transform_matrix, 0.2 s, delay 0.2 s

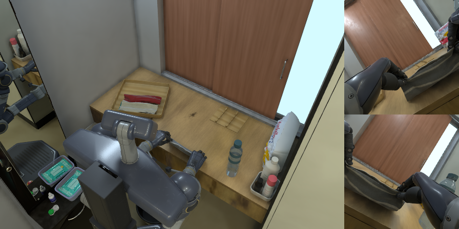R 462 -37 884, 74 18 -65, 66 6 75, 0, tips 18 40 126, 28 50 126, 4 48 126, -12 46 120, -28 49 109. L 458 152 886, 72 -19 -66, -66 8 -75, 0, tips 14 -39 126, 24 -50 125, 3 -51 126, -13 -47 122, -28 -49 109. Base. Camera -413 -544 2235, 55 43 -72, 60 -80 -1
right matrix: -0.168 0.657 0.735 0.462 0.983 0.055 0.175 -0.037 0.075 0.752 -0.655 0.884; gripper: 0.000; thumb: 0.018 0.040 0.126; index: 0.028 0.050 0.126; middle: 0.004 0.048 0.126; ring: -0.012 0.046 0.120; little: -0.028 0.049 0.109
left matrix: -0.192 -0.662 0.724 0.458 -0.979 0.076 -0.191 0.152 0.071 -0.746 -0.662 0.886; gripper: 0.000; thumb: 0.014 -0.039 0.126; index: 0.024 -0.050 0.125; middle: 0.003 -0.051 0.126; ring: -0.013 -0.047 0.122; little: -0.028 -0.049 0.109
base: 0.000 0.000 0.000

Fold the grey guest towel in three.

right matrix: -0.165 0.672 0.722 0.491 0.983 0.055 0.173 -0.035 0.077 0.738 -0.670 0.908; thumb: 0.018 0.072 0.112; index: 0.019 0.035 0.119; middle: 0.005 0.040 0.122; little: -0.027 0.049 0.109
left matrix: -0.194 -0.677 0.710 0.491 -0.979 0.083 -0.189 0.155 0.069 -0.731 -0.679 0.909; thumb: 0.018 -0.070 0.112; index: 0.019 -0.034 0.119; middle: 0.005 -0.042 0.121; little: -0.028 -0.050 0.109
